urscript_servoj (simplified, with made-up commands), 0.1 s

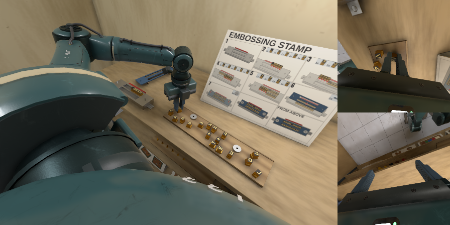R joints 40 112 -14 123 -60 103 -154, 260 -404 257, 0 0 -100, 0 100 0, 110. L joints 91 76 -101 116 86 -81 -65, 384 348 32, 0 0 -100, 96 -27 0, 13. Torso joints 334. Base. Head 49 47. Camera 81 61 442, 45 52 -73, 76 -65 0
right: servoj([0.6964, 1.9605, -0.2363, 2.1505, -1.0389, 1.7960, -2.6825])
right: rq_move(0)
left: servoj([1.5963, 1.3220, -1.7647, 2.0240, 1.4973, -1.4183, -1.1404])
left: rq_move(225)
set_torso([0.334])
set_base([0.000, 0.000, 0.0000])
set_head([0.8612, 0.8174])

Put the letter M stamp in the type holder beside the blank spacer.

right: servoj([0.6978, 1.9609, -0.2379, 2.1507, -1.0389, 1.7958, -2.6830])
left: servoj([1.6094, 1.3255, -1.7523, 2.0284, 1.5107, -1.4397, -1.1414])
left: rq_move(255)
set_base([0.000, 0.000, 0.0001])
